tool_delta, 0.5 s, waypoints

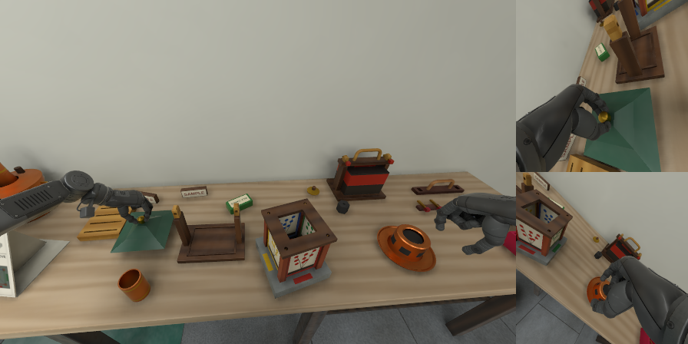R 411 356 244, 1 100 -1, -23 1 97, 25, tips 15 19 124, 15 75 125, 6 43 74, -10 40 66, -21 39 59. L -419 556 456, 0 100 0, -81 0 -59, 16, tips 14 -31 124, 24 -61 126, 6 -62 125, -10 -40 61, -21 -40 54. Base. Camera 660, 0 61 80, 100 0 0

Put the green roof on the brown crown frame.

R500500500500500500500t500500500i500500500m500500500r500500500l500501499 L502498379500500500485t503477492i498513495m500510496r500499496l500499497 B500500500
